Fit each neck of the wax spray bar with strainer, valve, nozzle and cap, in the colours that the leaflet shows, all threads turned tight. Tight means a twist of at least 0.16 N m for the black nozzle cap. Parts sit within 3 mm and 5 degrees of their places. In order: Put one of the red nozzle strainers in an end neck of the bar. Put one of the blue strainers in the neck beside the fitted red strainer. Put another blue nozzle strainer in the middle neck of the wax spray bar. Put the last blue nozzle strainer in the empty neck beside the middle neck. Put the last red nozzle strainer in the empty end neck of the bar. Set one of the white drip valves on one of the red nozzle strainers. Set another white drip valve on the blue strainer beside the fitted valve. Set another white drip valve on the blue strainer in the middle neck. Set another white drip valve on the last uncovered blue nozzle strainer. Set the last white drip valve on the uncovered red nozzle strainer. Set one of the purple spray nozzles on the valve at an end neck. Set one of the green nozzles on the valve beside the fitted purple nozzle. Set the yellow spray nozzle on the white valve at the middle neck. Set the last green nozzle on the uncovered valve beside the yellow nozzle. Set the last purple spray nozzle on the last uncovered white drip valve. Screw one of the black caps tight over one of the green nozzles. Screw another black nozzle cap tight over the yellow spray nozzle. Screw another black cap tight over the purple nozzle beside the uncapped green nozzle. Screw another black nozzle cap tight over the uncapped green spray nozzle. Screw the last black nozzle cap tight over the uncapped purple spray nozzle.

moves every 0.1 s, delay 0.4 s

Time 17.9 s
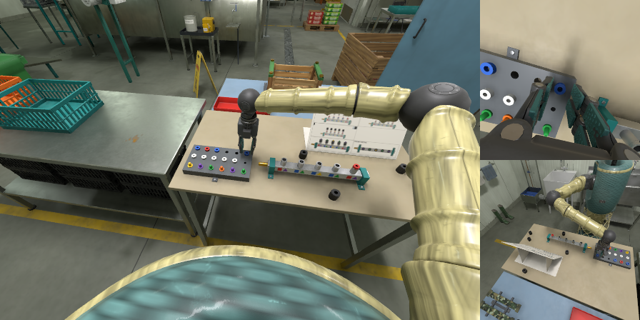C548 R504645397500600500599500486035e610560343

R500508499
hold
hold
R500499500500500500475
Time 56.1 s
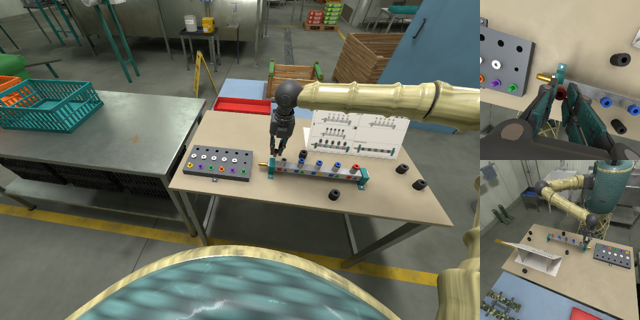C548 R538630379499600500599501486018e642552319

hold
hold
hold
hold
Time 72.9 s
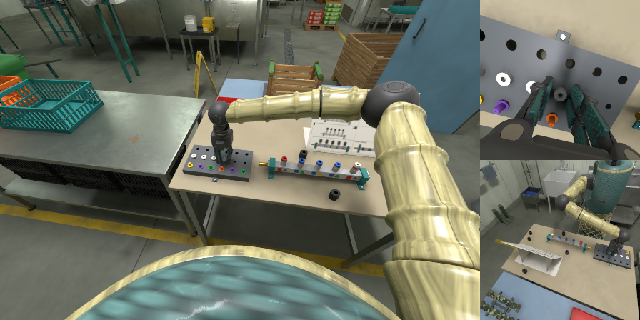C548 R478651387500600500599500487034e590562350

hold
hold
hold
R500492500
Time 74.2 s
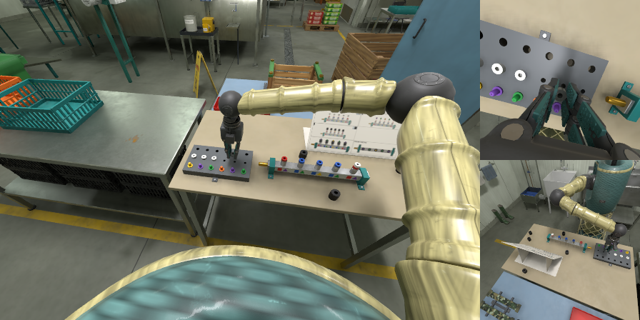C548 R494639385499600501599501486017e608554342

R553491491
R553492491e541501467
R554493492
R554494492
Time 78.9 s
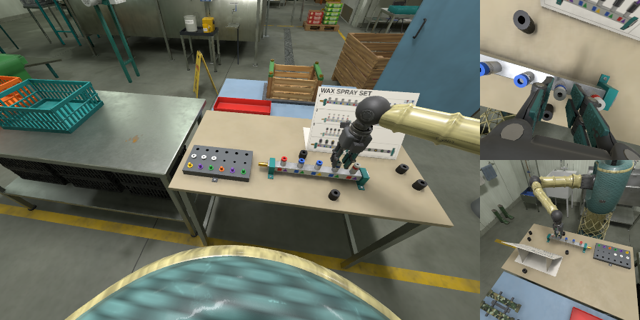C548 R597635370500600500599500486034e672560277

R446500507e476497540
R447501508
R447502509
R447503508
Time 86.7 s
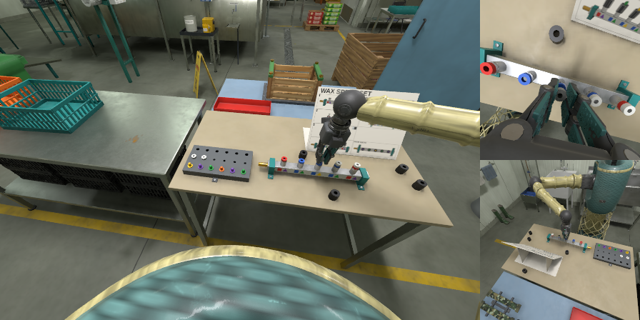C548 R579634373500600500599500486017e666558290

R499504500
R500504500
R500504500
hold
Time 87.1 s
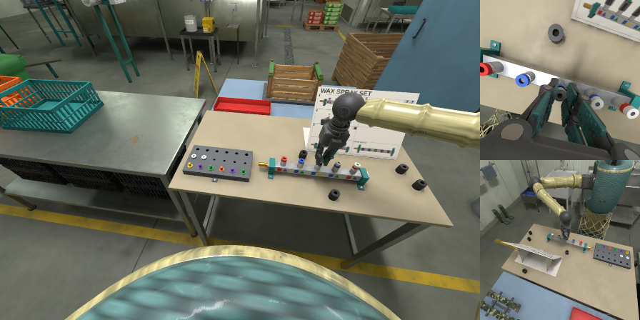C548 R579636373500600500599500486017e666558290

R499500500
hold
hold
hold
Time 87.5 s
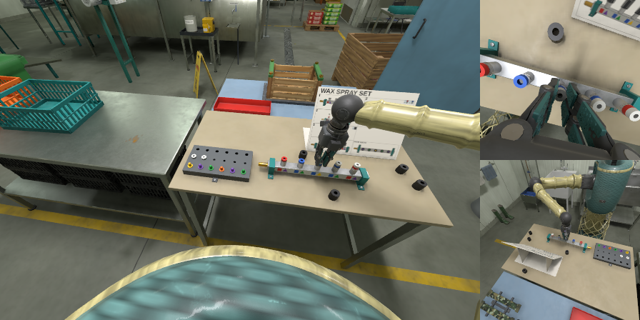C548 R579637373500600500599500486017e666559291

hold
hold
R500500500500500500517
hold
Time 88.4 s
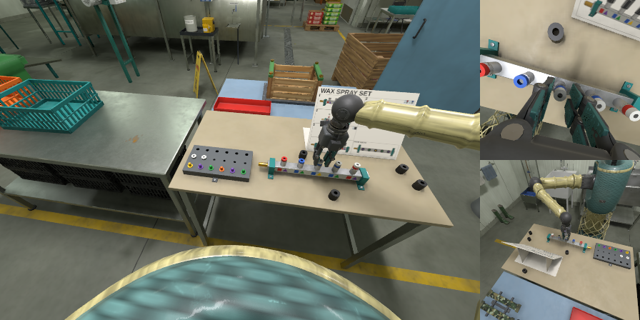C548 R579637373500600500599500486034e666559290

R496488500
R480489502
R462492505
R451496508
R449499508e472496538
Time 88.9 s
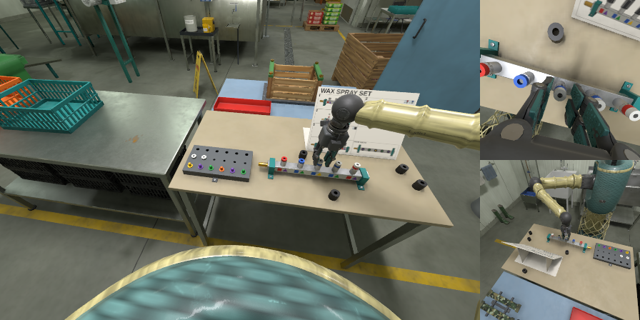C548 R579635373500600500599500486034e665557290

R449501507e471498537
R450501507e469497536
R450502508e469498534
R449503508e466499534
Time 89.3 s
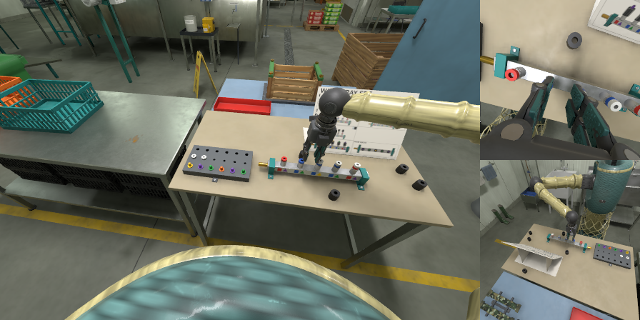C548 R562633375500600500599500486034e656554304

R449503507e464499533
R450502507e463498531
R449503507e461499530
R449504508e459501529
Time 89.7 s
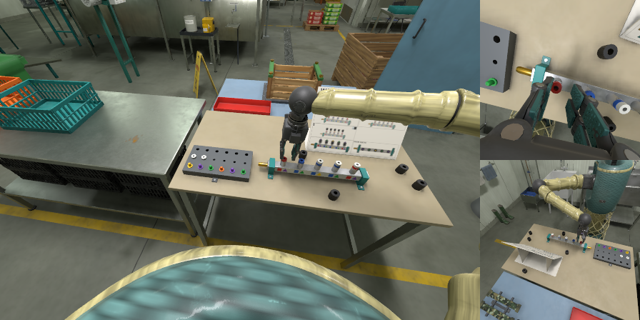C548 R540633378500600500599500486034e641553320

R450504508500500500500e459503527
R450504508e459504525
R450505507
R450505507
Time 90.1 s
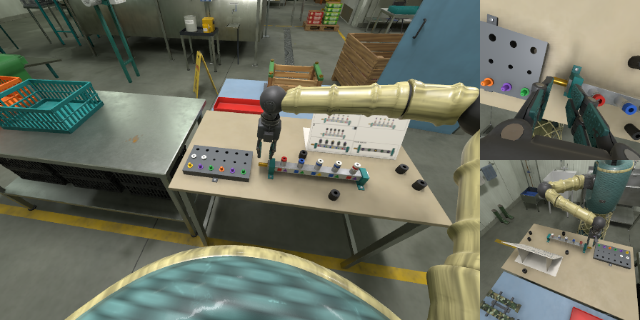C548 R517635381500600500599500486034e623552334

R450505507
R450506508
R450507508
R451508507
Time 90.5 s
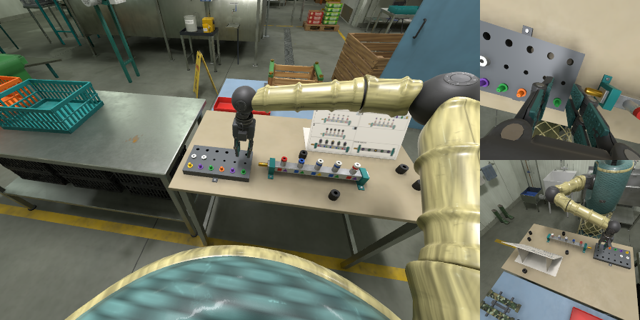C548 R494637384500600499599500486034e603554345

R453508507
R457509506e461512509
R469510505
R481510503
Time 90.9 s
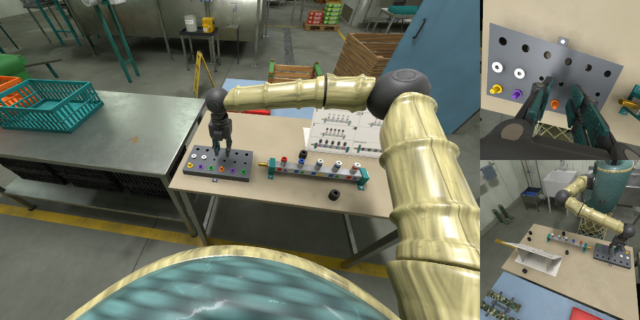C548 R472640388500600499599500486034e582556352

R492505502
hold
hold
hold
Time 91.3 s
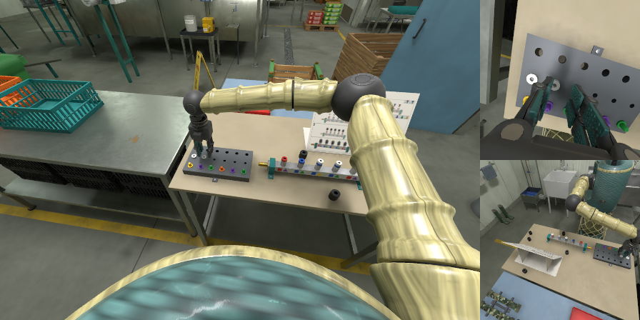C548 R456644390500600499599500486034e568561354

hold
R500507499
R500514499
R500516500
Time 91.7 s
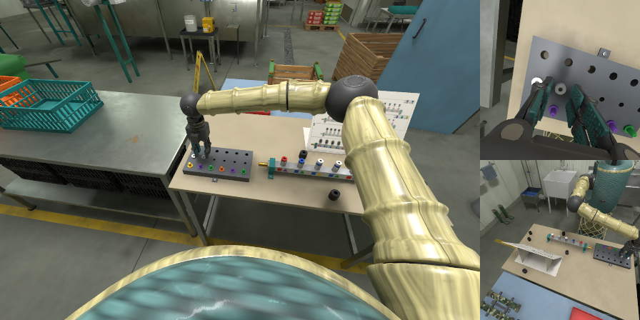C548 R454645390500600500599500486034e568561355

R500512500
R500507500
hold
hold
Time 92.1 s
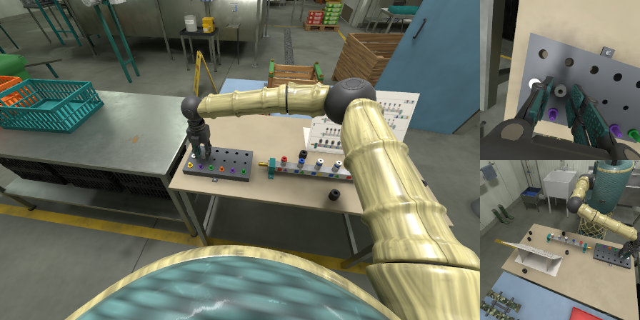C548 R454650390500600500599500486034e567563355

R500499499500500500475
hold
R500500500
hold
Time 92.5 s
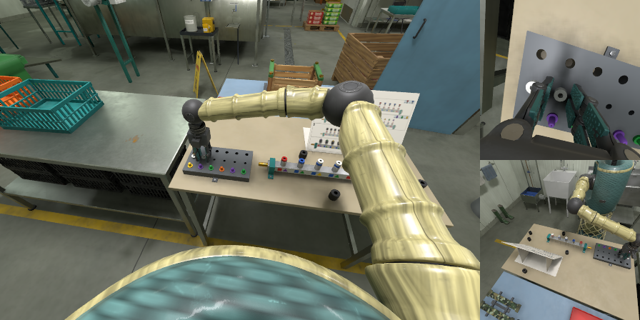C548 R454652390500600500599500486034e567564355

hold
hold
R500493500
R503485499
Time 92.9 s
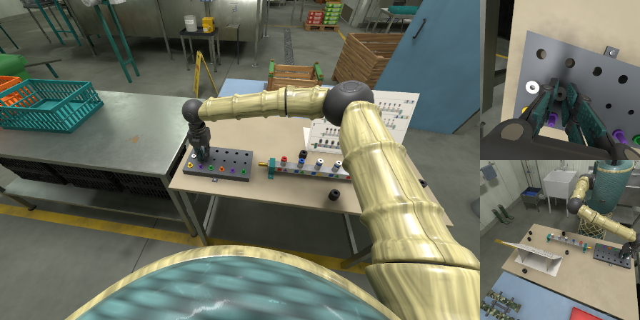C548 R454652390500600500599500486017e567564355

R518480497
R536479494
R548482493
R552485492
R552488492
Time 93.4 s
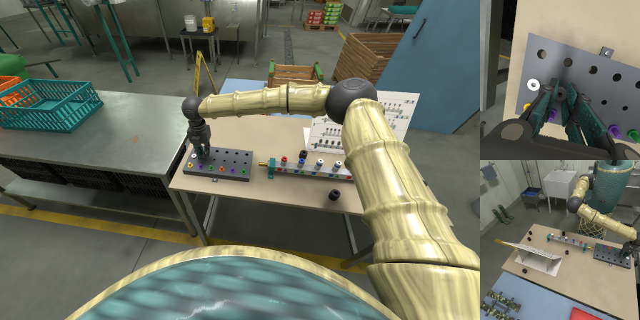C548 R458646389500600500599500486017e571561354

R552490492
R552490492e548496481
R553491492
R553492492
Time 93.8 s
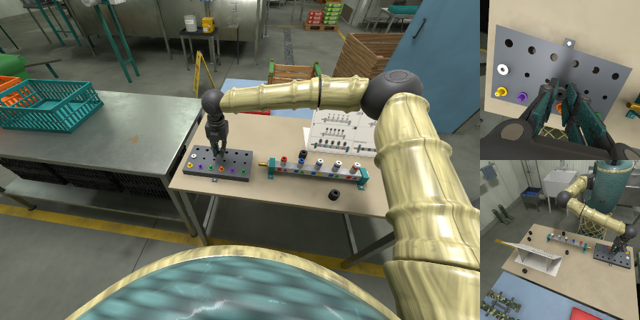C548 R480639386499600500599501486017e593555349

R552492492
R553493492
R553494492
R553495492e543502469
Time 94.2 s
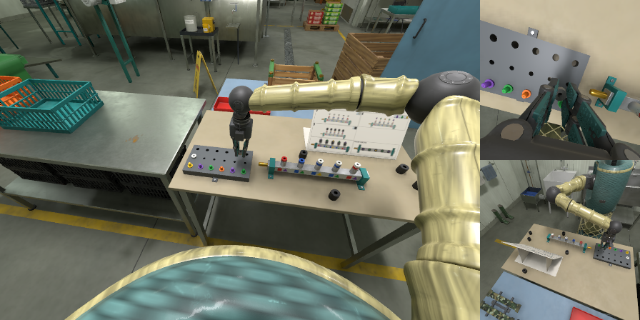C548 R503635383499600500599501486017e614553339

R552494492
R552495493
R552497492
R550499492
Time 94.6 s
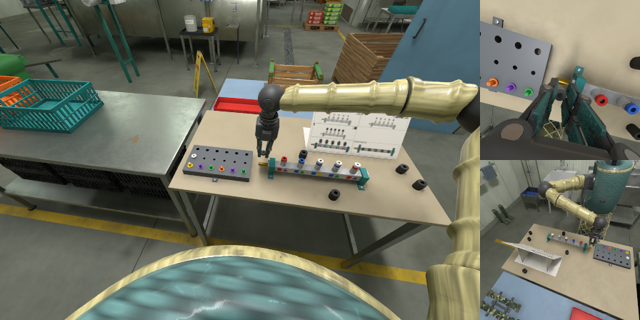C548 R526633380500600500599500486017e633552326

R546501493e530507468
R535504495
R522506497
R509504499
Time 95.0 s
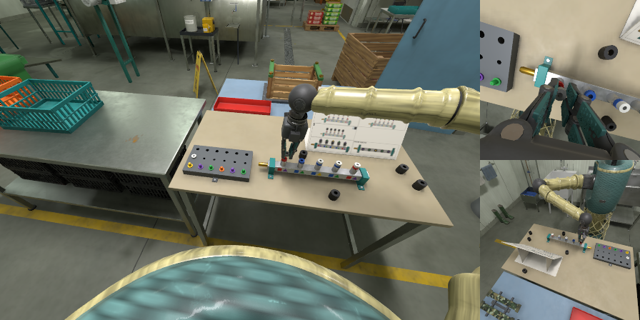C548 R550631377500600500599500486017e650552311

R501501500500500500500
hold
hold
hold
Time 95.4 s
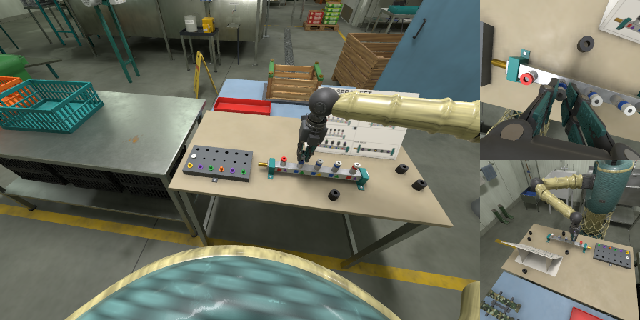C548 R561633375500600500599500486017e656555303

R499501500
R500503499
R500505499
R500505500
R500504500
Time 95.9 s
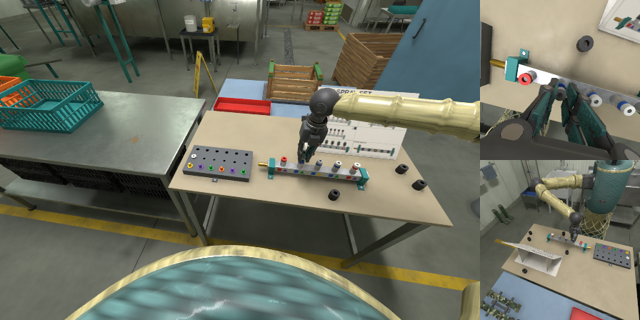C548 R561634375500600500599500486017e657555303

R499504500
R499505500
R500505500
R500503500
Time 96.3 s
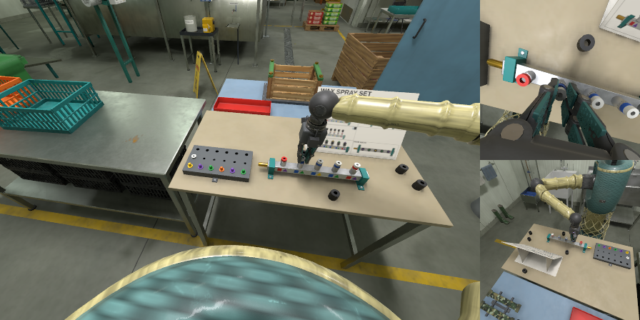C548 R561636375500600500599500486017e657556303

R500500500
hold
hold
hold
hold
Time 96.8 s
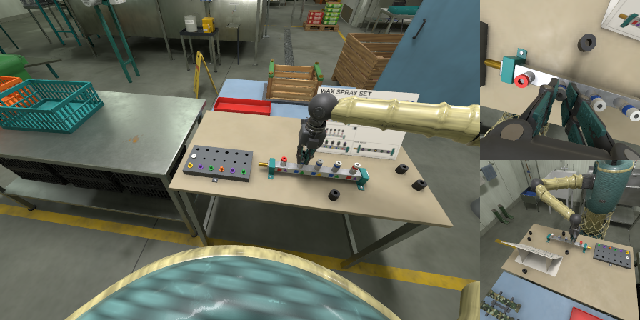C548 R561637375500600500599500486017e657556304

hold
R499500500500500500517
hold
hold
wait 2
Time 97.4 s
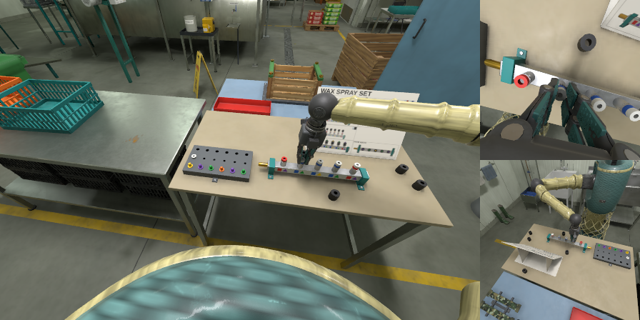C548 R561637375500600500599500486019e656556304

hold
R500494499
R497489500
R479489503
R460493506
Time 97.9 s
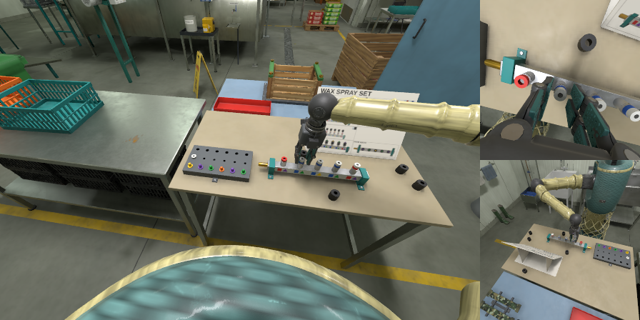C548 R561637375500600500599500486034e656556304

R450498508
R447500508e466498536
R447501507e463500536
R448503508e462500534
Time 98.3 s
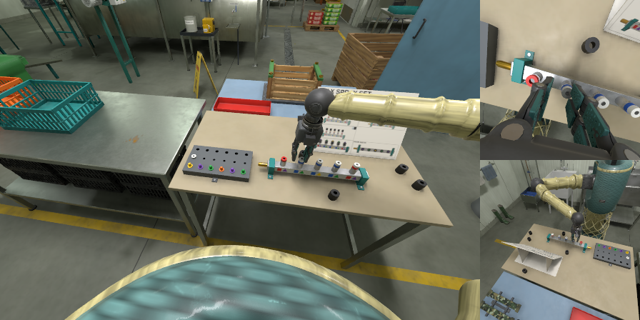C548 R552633377500600500599500486034e651553310

R448503509e461500532
R447503508e460501530
R447504507e457501529
R448505507e457503527
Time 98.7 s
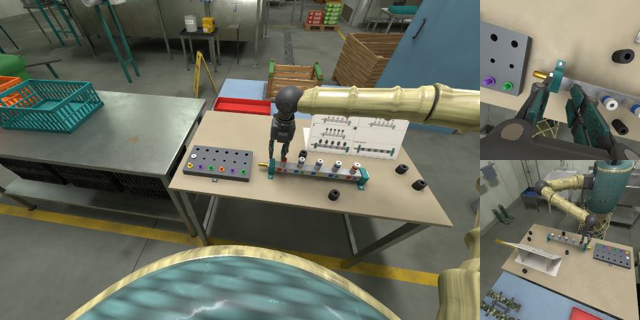C548 R529634380500600500599500486034e635552325

R448505508e456503525
R448505508e455504523
R448505508e454505521
R448505508e453505519
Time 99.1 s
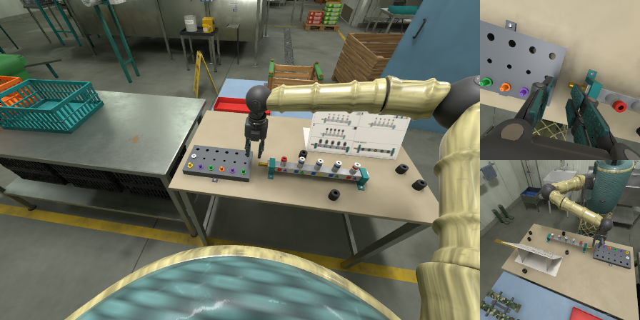C548 R505636383500600500599500486034e616553338

R448506508e452505517
R448506508e452507515
R448506508e451508513
R449507508e451510511
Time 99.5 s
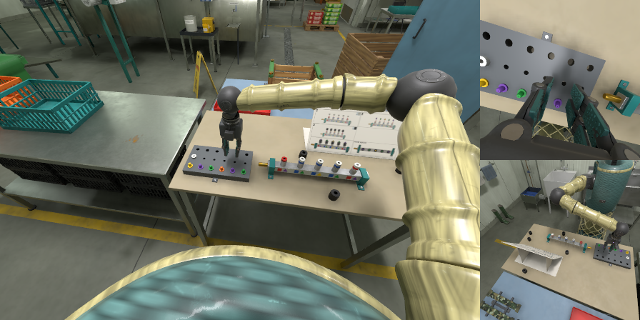C548 R482638386500600499599500486034e594555348

R451508507
R455509507501500500500
R466509506
R479508504
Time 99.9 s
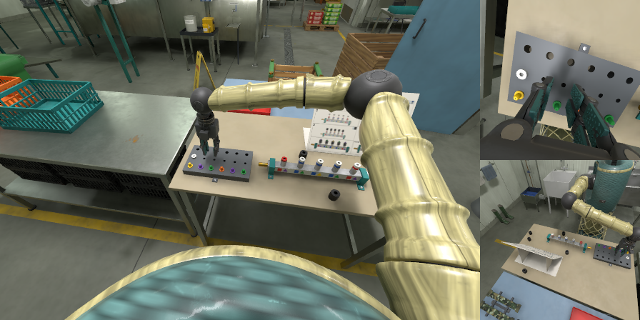C548 R458641389500600499599500486034e572558354

R491505502
hold
hold
hold
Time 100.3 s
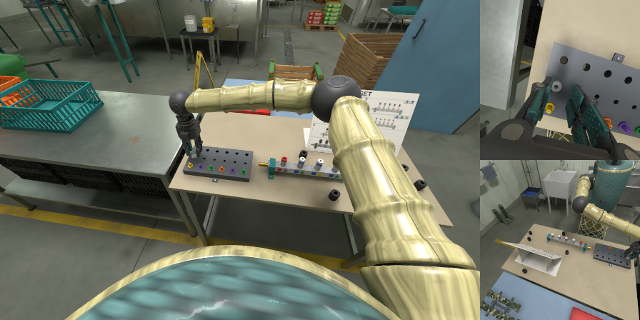C548 R443645391500600500599500486034e556562355

hold
hold
hold
hold
R501500500
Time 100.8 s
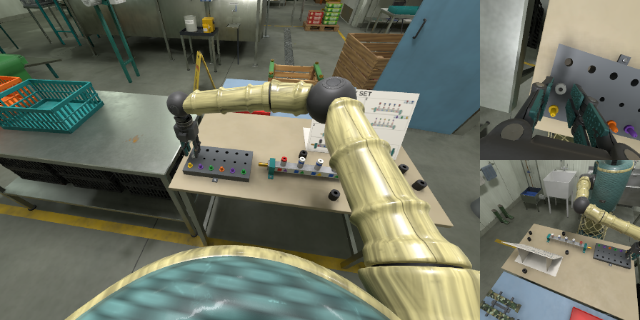C548 R442645392500600500599500486034e556562356

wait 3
R500506499
R500513499
R500515500
R500513501
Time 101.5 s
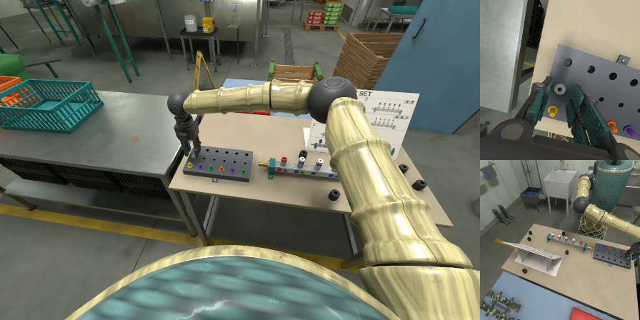C548 R443645392500600500599500486034e556562356

R499507500
hold
hold
R500500500500500500475
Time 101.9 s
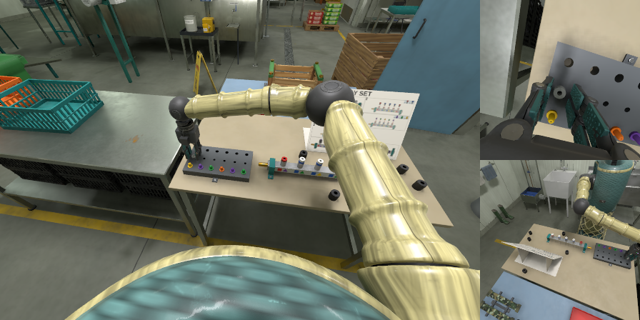C548 R443651392500600500599500486034e556565356

hold
hold
hold
hold
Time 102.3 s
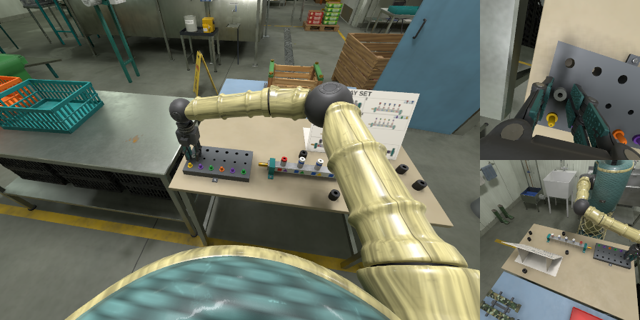C548 R442652392500600500599500486031e555566356

hold
R500493499
R503485499
R519482497
R536483494
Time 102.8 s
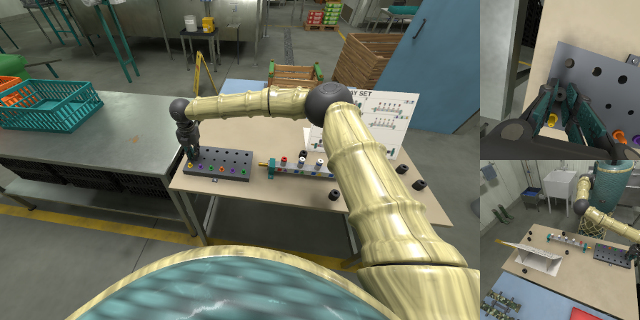C548 R443652392500600500599500486017e555566356

R547485493
R549488493
R549489493
R549490492
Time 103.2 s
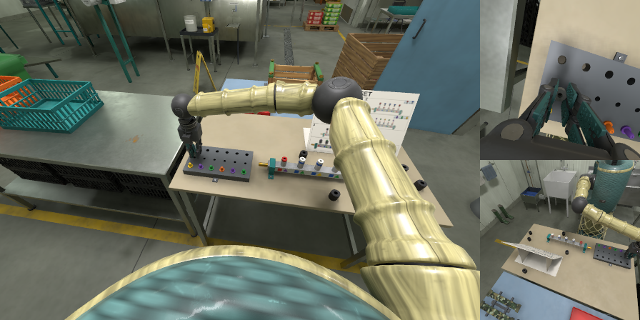C548 R451645390500600501599500486017e565561355

R550491492
R550492492
R550492493e546498483
R550492492
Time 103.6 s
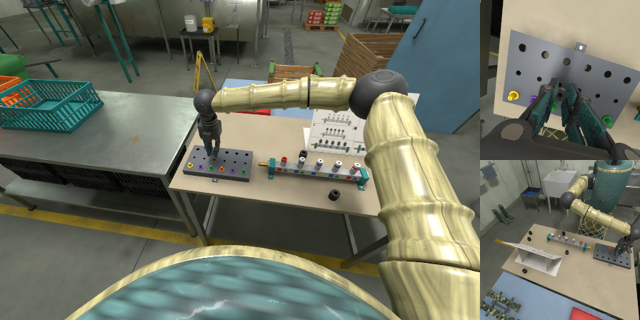C548 R472640387499600501599501486017e586556351

R550493492
R549493492
R549494493
R550494493
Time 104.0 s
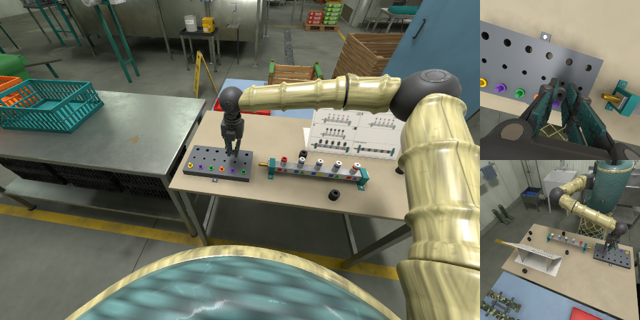C548 R495637384499600501599501486017e607553343

R550495492
R549495492e539502471
R546496493
R542498494
